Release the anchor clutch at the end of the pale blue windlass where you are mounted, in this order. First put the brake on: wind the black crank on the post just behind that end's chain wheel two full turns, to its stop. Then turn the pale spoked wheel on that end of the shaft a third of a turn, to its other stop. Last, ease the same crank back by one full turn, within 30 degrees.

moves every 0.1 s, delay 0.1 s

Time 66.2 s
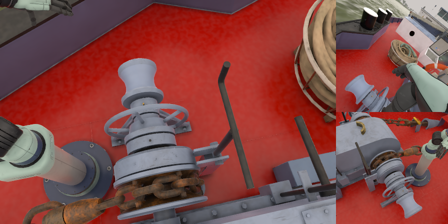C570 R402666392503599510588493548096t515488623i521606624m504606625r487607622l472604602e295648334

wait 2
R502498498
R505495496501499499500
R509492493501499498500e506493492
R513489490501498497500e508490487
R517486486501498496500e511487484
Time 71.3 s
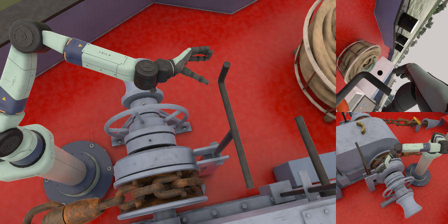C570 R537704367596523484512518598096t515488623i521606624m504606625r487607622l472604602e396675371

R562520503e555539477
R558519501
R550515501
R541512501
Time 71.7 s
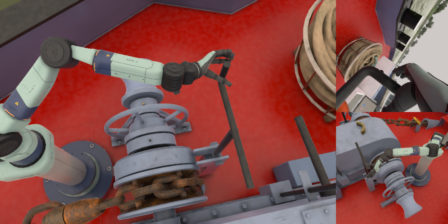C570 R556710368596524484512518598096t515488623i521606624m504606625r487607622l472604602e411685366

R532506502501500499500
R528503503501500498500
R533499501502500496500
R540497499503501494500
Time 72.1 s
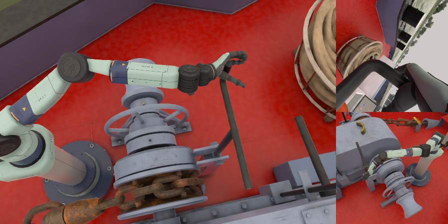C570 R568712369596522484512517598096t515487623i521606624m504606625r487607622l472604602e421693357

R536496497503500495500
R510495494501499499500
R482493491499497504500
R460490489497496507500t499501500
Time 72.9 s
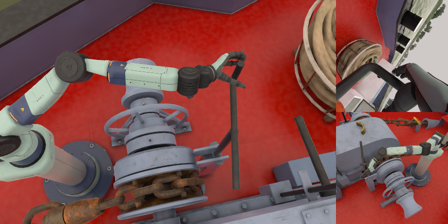C570 R562707365596526490505520598096t515488623i521606624m504606625r487607622l472604602e418687357

hold
R499500500
hold
hold
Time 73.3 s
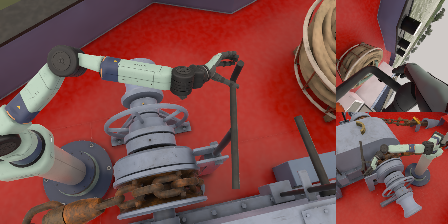C570 R558706364595529491503522598096t515488623i521606624m504606625r487607622l472604602e416684359

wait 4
R484495492498496503500
R470492484495493507500
R470496475495492507500
R484507471496494506500
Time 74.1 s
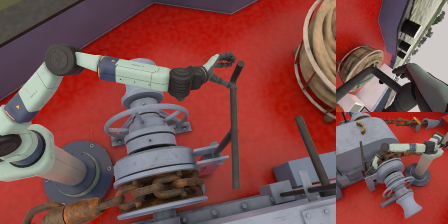C570 R553705362595531494499524597096t515488623i521606624m504606625r487607622l472604602e413681359

R496515468497495505500
R501518468497496504500
R502519469497496504500
R503520469497496504500e517510484
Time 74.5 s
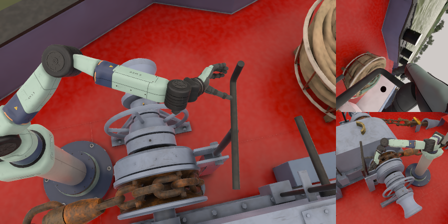C570 R550709352593537498490528596096t515488623i521606624m504606625r487607622l472604602e415678355

R504521469497496504500
R505522469498496503500
R506523470498496503500
R507524470497496503500
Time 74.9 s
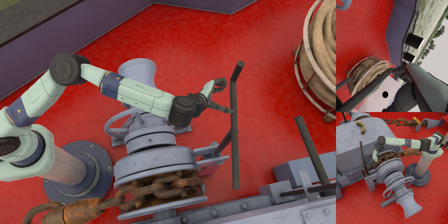C570 R551716341591541502484531594096t515488623i521606624m504606625r487607622l472604602e421682349

R508524471497496503500
R510524473497498503500
R520516482498505502500
R529509492499514501500
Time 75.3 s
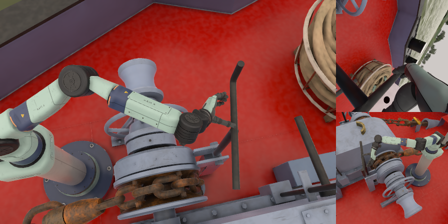C570 R554725331590544504479533592096t515488623i521606624m504606625r487607622l472604602e427686342

R532502498500520501500
R533503498500523500500
R531503495499525500500m498496501r497495502
R529503492499527499500m497495501r497493503
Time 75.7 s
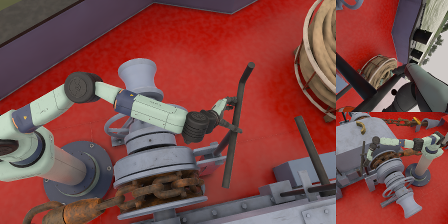C570 R562726328588546490493533594096t515488623i521606624m506610624r490612619l472604602e430691339

R527503487499528499500m496494502r497492504
R525503483499528499500r497491504
R523502478498528499500m496493502r497490504
R520502474498528499500m495493502r497489504
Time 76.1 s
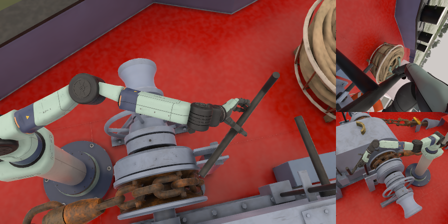C570 R570726325581547465520533592096t515488623i521606624m507610624r488611620l472604602e433698339

R516502471498528499500m495492502
R512502467499528499500m494491502r498489503
R508502464499529499500r498489503
R504502462499529499500m495490503r499488503
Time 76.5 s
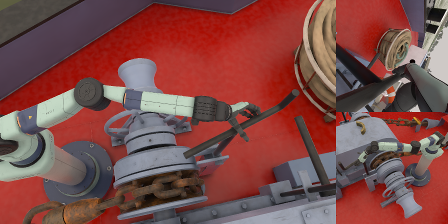C570 R574727319571547448540534585096t515488623i521606624m506610624r487610621l472604602e434702337

R499501460498529499500m495488503r500487504
R495500459499529499500
R490500458499529499500m496485503r502485504
R485500459499529500500m497482503r503483504
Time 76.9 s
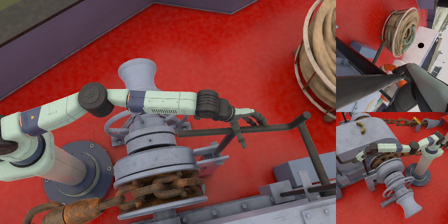C570 R573727311555546431562534571096t515488623i521606624m503614624r484612620l472604602e436707334

R480500460498529500500m497479504r503481505
R476499463498529500500m499476504r504479505
R472499466499529500500i500497501m500473504r505477505
R470498470499527501500i500494502m501471504r506476505
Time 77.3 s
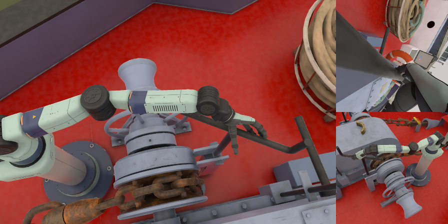C570 R568727303534546418579533551096t515488623i521611622m501617623r481613620l471604602e437710333

R474498476499520501500i501491504m501469504r507476505
R482497480498512500500i501488505m501468503r507477505
R494491477495502496500i502486506m501470501r507481503
R504483469492494491500i503483507m501474500r507487502
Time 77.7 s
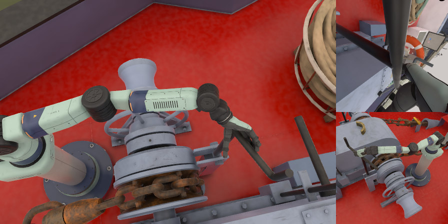C570 R561727297514546412589533531096t515488623i519615620m502608626r484601623l471604603e437711333

R513473459489489487500i502482506m500478499r506492501
R519467453488488484500i501484505m499481499r503503499
R527466458488487484500i501485505m501494500r499513498
R533464467489487484500m500511500r498514497
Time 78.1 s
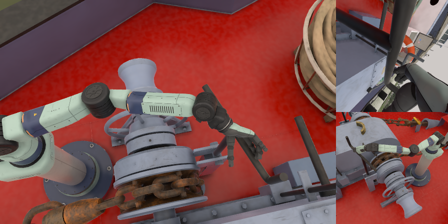C570 R566720287528534410590524537090t515488623i521602625m503585625r491589625l472604602e436714337

R539467472490487483500i500508498m500515500r498512497
R538476474492488484500i499511497m500517499r498507498
R519488467494492489500i499510497
R494494460497498494500t500505502i499499500m501500500r499495500l500496502
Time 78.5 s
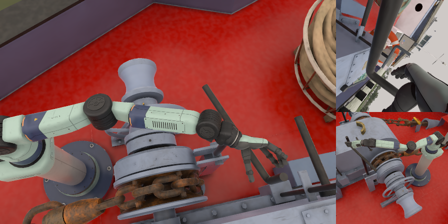C570 R579708277546517413587512548096t515488623i522601626m504600626r488606621l472604602e440713324

R472499460500504499500m500496500
R460503465502507503500t500509501i500495500m500495500r500495500
R451505471502509505500t500506500i500495501m500499500l500495503e487488544
R445506473502509506500t500509500m500499501r500498501e484484544
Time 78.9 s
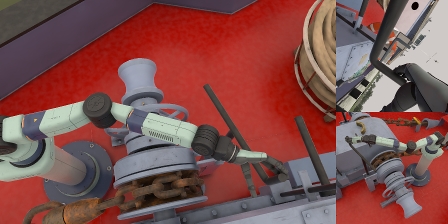C570 R574707265546513412588509547096t515494625i520608623m504603625r487603621l472600604e439712329

R443506479503508507500t500502501i502489504m500498501r500498501l500503498e481480542
R442506483503506507500t501510502i502483505m500495500r501497501l501500500e479475539
R441505489504505508500t501522501i502476506m501491500r501496501l502501499
R440505495503504508500t501526500i503473506m501491500l501501500
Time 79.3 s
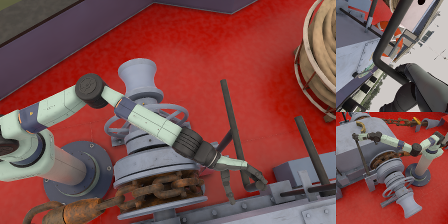C570 R556708259539519410590513541089t515502626i518611621m503601625r487602622l471602603e432704344

R440504501503503508500t501524498i503472506m501492501r500496500l501498501
R441504505503502508500t501513499m500496501r500498500l500498501
R443504510502500508500t500505499m500498500r500498500l500499500e469478533
R445504514502499507500t500499500r500497500e467481532
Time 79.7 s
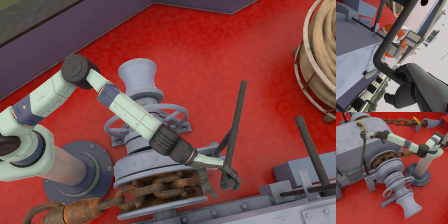C570 R537709262535525410590517540051t516531625i516603624m504592626r488597622l472600604e422694357

R448504519501497506500i504479504m501500500l500502499e465482532
R454504522501495505500t500496501i505480504m501501500l500496502e465482527
R475506515500488505500t499487502i505485504m501504500r500499500l500497502e481484511
R499507506499482505500t499481501i505489503m500505500l500504498
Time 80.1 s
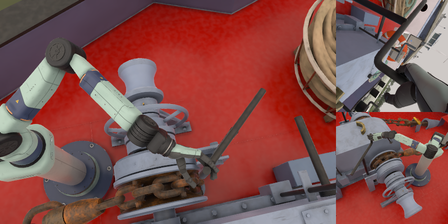C570 R521709270537530412588519544053t516530625i516603624m504592626r488594622l472600604e410687368

R515507498499478504500l500503499
R521506498499476503500t500490497i504497501m500494499r500496499l501496502
R521504499500475502500t500496498i502502500m500489499r500490499l501491504e522496471
R520502500500475501500t500502498m500489499r500489500l500491504
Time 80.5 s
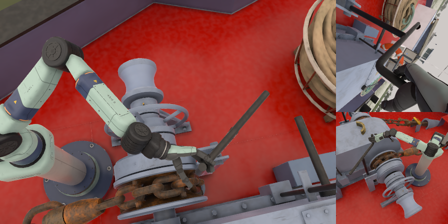C570 R524712272555531422575523562069t515511626i520596626m504594626r488592622l472600605e411683364

R518502502500475501500t500502500m500488500r500488500l500491503
R516502503500475501500t500503500i500501500m500495500r500495500l500486502
R514503505500475501500t500503500m500495500r500496500
R512503505500477501500m500497500l500497499e517498469
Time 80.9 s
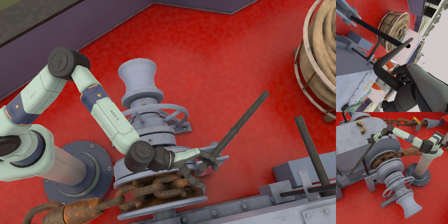C570 R531713273575532442553524581062t515512624i521600626m504580625r488579622l473585610e418682354

R508502504500484500500t500503500l500499499e512501479
Rt500499500m500501500r500507500l500506500
Rt500509499i500494501m500498500r500507500l500505500
Rt500502500i500496500m500499500r500498500l500497500
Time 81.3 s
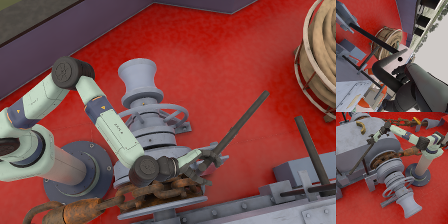C570 R535714275585532459535525591059t515515624i521601626m504577625r488579622l472582609e423681346

Ri500490499r500495500l500496500
Ri500491499r500495500l500496500
Ri500490499l500498500
Ri500488500
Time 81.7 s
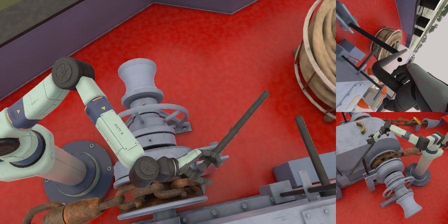C570 R535714275585532459534525591050t515518624i521589625m504576625r488578622l472580609e423681345

Rt500509499i500496501m500498500
R500500501500499500500t499500500i500497500m500500501
R502501504500493500500t500505500i500496500m500499500
R503502508500485500500t500495501m500501500
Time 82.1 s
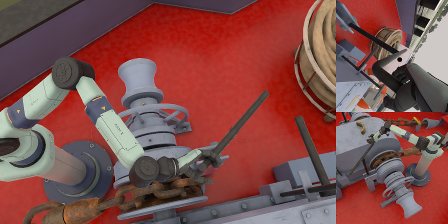C570 R535714275585532459534525591041t515522624i521581626m504575625r488577622l472579609e423681345

R498502516500479501500
R489500524500476501500t500496500
R476499535500477502500e495491500
R466497543500479501500e487488513
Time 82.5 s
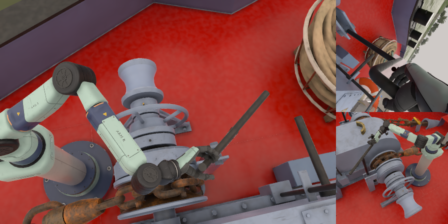C570 R534715281592533478514525596045t515516625i521577625m504576625r488577622l472579609e425680340

R461496556500482501500t498507500e478486529
R463496562500487500500t496513500e470485538
R470497568499492501500t494517500e465487545
R479498573499496501500t492521499e461491549
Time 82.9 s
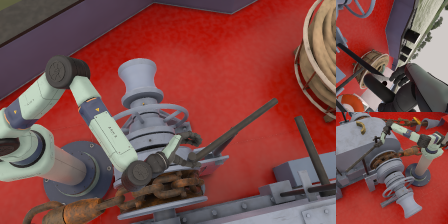C570 R521714295594533498493525597058t521504624i521577625m504576625r488577622l472579609e419676346

R491498577499499501500t491524499e460496549
R500499576499502501500t489515500i500510500m500510500r500510500l500507500e461501546
R508500571499504500500t490496501i500522500m500521500r500519501l500520496e466505541
R514501566499505500500t492500502i500513501m500505500r500505500l500508499e471509535
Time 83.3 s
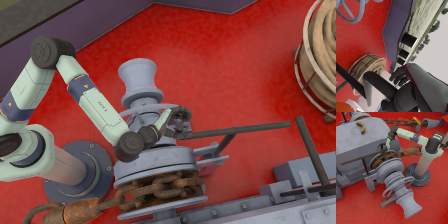C570 R516713318594534500491525597050t516513624i521579626m504579625r488580622l472581609e406673361

R522502561499506500500t494496501i500507500m500509500r500509499l500508498e479513529
R529502559500506500500t496488499i500511498m500516500r500513499l500510495e486516523
R538502555500506500500t498485497i500512498l500512494e496519517
R542502552500506499500t500489496r500508500l500507497e503521511
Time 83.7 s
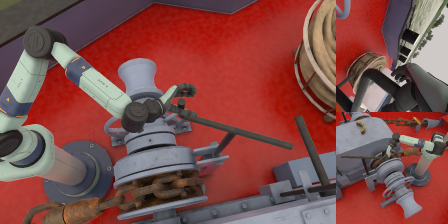C570 R521714338594533494498525597084t510498625i521598626m504597626r488596622l472597606e398676371

R547502548501506498500t501495498r500505500l500503499e510522506
R550501544501506497500t501498499e517523500
R555501538502505496500t501502501e525525494
R557500534502504496500t502505502e530526488
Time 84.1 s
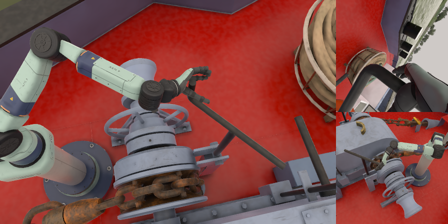C570 R535714354594531488505523597096t512484621i521606624m504607626r488606622l472604602e401683374

R559500529503503495500t502507503e535526481
R562499524503503495500t501507502e540527473
R563500518504502494500t501506501e545528464
R564499513504502494500e548529455
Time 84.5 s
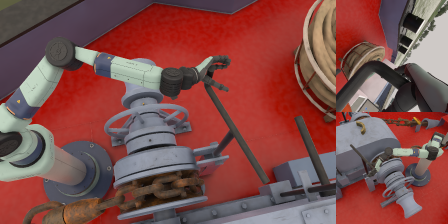C570 R554713365595526485510521597096t515489623i521606624m504607626r488607622l472603603e411691369

R559498506505501494500t500501500e548528448
R554497501505500493500
R542496497505500494500
R515495494502498498500
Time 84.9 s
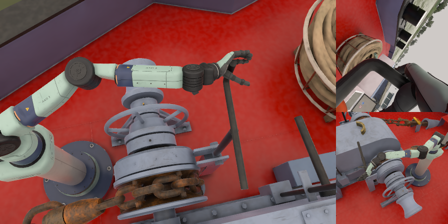C570 R573711370597520484513516598096t516492623i521606624m504607626r488607622l472603603e426701354

R486494491500497503500t499501500
R463492488498495507500
R448488488496494509500t500497500
R445487488495493510500t500496500
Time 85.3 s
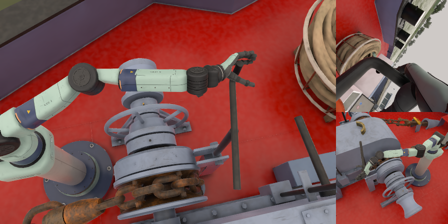C570 R573709367597521486510516598096t515492623i521606624m504607626r488607622l472603603e426699353

R461490492
R481495495
hold
hold
